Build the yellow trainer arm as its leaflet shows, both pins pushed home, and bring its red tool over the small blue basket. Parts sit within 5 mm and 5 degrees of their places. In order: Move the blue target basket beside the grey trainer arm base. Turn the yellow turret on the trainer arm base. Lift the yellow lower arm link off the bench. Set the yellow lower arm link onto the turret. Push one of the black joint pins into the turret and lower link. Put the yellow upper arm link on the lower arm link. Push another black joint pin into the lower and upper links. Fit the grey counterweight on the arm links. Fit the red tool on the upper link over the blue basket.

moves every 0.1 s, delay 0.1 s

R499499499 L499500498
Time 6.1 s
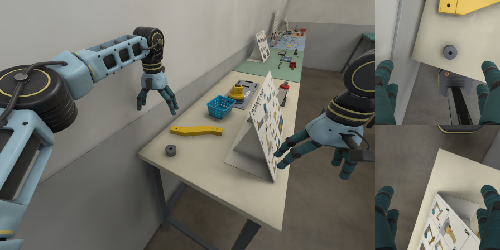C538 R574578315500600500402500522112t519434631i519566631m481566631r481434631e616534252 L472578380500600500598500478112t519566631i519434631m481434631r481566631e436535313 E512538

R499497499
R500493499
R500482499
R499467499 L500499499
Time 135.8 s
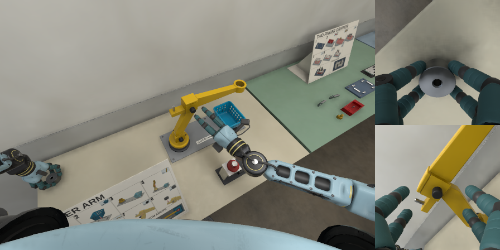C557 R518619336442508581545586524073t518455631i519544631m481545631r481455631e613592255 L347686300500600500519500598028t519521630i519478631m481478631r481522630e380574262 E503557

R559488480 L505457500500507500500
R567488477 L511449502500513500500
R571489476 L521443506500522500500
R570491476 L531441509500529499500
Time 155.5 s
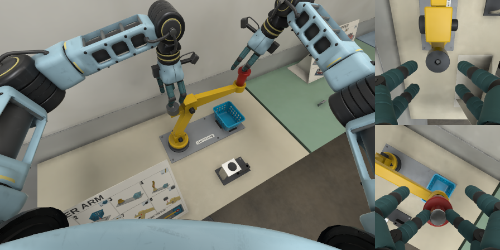C557 R552597384471594517554501584073t518455631i519544631m481518629r481483629e584558300 L487600346497600499546500411052t519534630i519466631m481466631r481534631e423556308 E503557

R499506498
R499506497
R500505497
R500505497
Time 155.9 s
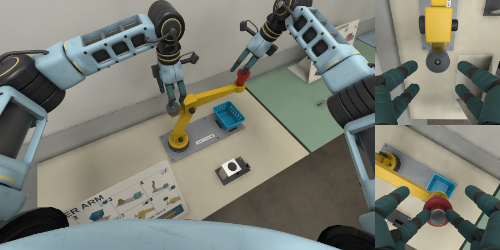C557 R552600384471594517554501584073t518455631i519544631m481518629r481483629e584559299 L487600346497600499546500411052t519534630i519466631m481466631r481534631e423556308 E503557

R500505498
R499505498
R499505498
R499505498
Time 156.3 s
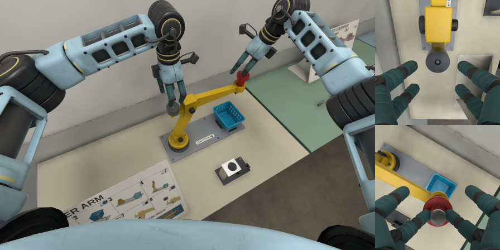C557 R552602384471594517554501584073t518455631i519544631m481518629r481483629e584560299 L487600346497600499546500411052t519534630i519466631m481466631r481534631e422556308 E503557

R500505497
R500505497
R500505497
R499505498
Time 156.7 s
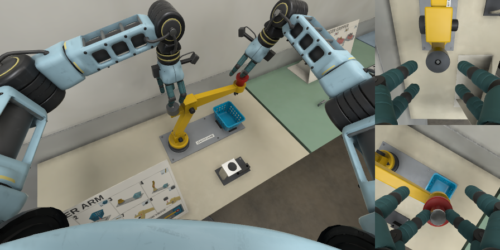C557 R552604384471594517554501584073t518455631i519544631m481518629r481483629e585561299 L487600346497600499546500411052t519534630i519466631m481466631r481534631e423556308 E503557

R499505498
R499505498
R500505498
R500506498
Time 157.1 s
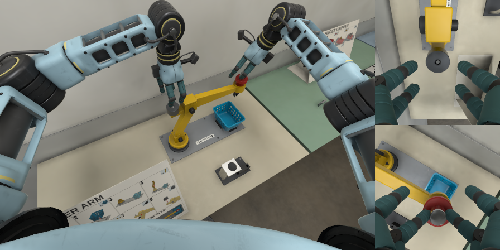C557 R552606384471594517554501584073t518455631i519544631m481518629r481483629e584562299 L487600346497600499546500411052t519534630i519466631m481466631r481534631e423556308 E503557

R500506497
R499505497
R499505497
R499504498
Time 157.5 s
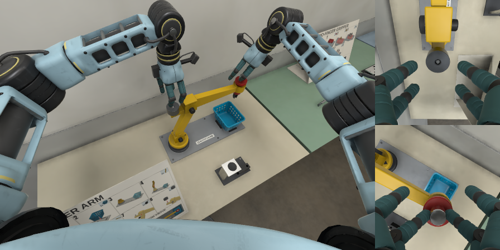C557 R552609384471594517554501584073t518455631i519544631m481518629r481483629e585564299 L487600346497600499546500411052t519534630i519466631m481466631r481534631e423556308 E503557

R500504498
R500502498
R500501498
hold
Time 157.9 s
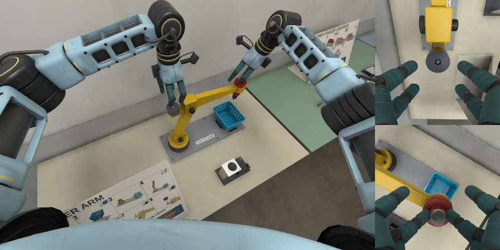C557 R552611384471594517554501584073t518455631i519544631m481518629r481483629e584564299 L487600346497600499546500411052t519534630i519466631m481466631r481534631e423556308 E503557

hold
hold
Rm500510500r500490500
Rm500509499r500492499
hold
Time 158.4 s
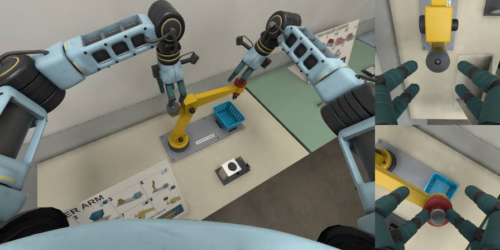C557 R552611384471594517554501584073t518455631i519544631m481522629r481479629e584564299 L487600346497600499546500411052t519534630i519466631m481466631r481534631e423556308 E503557

R499500497m500511500r500489500
Rm500506501r500492501
Rm500503502r500495502
Rr500499502
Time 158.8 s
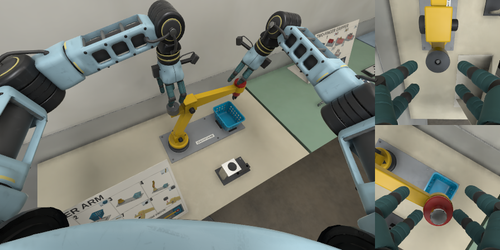C557 R552611384471594517554501584073t518455631i519544631m481530630r481470630e584564299 L487600346497600499546500411052t519534630i519466631m481466631r481534631e423556308 E503557

hold
hold
R500496498i500501500m500515500r500485500 L495498497499498497500
R500491498r500485500 L489498495497496494500
R500481498m500513500r500487500 L474501492495490487500
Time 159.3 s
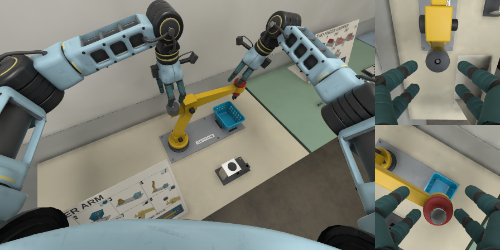C557 R552611384471594517554501584073t518455631i519544631m481536631r481464631e584564299 L486600346499600498547499412052t519534630i519466631m481466631r481534631e422556308 E503557

R500473496 L458507489494484481500
R506471492501501499500 L444517489495479478500
R515478485501502499500 L435528489496477480500
R527497475501503498500 L433537492498477486500
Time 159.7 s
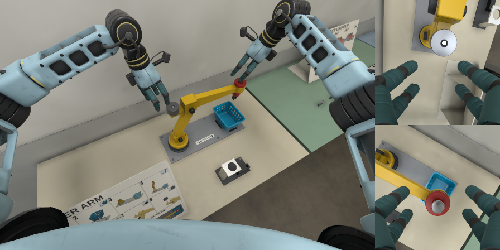C557 R555601382472594518555500584073t518455631i519545631m481544631r481455631e589561297 L469605342525597495563479425052t519534630i519466631m481466631r481534631e398563294 E503557

R537518466501503498500 L436543493499478491500
R542534458500503497500 L439545495501479496500
R542543453500502496500 L440546495502480500500
R536545447500501495500 L437543494504482505500
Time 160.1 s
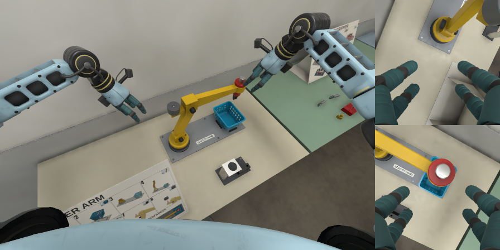C557 R567609371476595521558497582073t518455631i519545631m481545631r481455631e602566289 L449619341534594502577473442052t519534630i519466631m481466631r481534631e386565281 E503557

R530543441499500494500 L435540493505484508500
R524537437499499494500 L433532491506487511500
R519532436498498494500 L434525489507489513500
R514525443498498495500 L444515489507492513500
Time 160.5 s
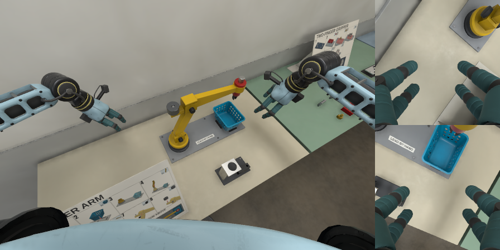C557 R578625348484596521557491582073t518455631i519545631m481545631r481455631e619569266 L422634339521597515590487459052t519534630i519466631m481466631r481534631e377562264 E503557

R509518454498498496500 L457507492505495511500
R506510471498498497500 L475502495503498507500
R503505485 L488501498501499504500
hold
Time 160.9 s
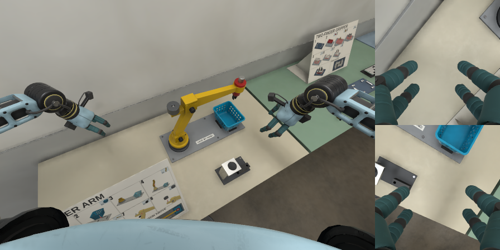C557 R581629336488597520555490583073t518455631i519545631m481545631r481455631e623567259 L410636338511597520592497462052t519534630i519466631m481466631r481534631e375559260 E503557

R500501498
hold
L500499498
hold
